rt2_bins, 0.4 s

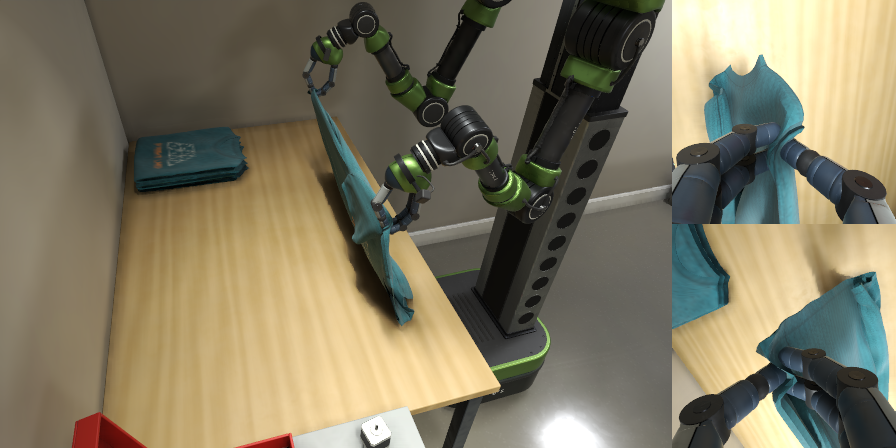R 559 -272 1131, 31 3 -95, -91 30 -28, 0, tips 0 -6 144, 12 4 147, -12 4 146. L 559 312 1100, 31 3 -95, 94 -14 31, 0, tips 0 4 144, 12 -11 146, -12 -10 146. Base. Camera 874 994 1716, -22 -74 -64, -96 28 1

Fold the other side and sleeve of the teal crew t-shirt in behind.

0 128 128 158 128 128 128 255 128 128 128 128 128 128 128 128 128 127 128 158 128 128 128 255 128 128 128 128 128 128 128 128 128 128 128 128
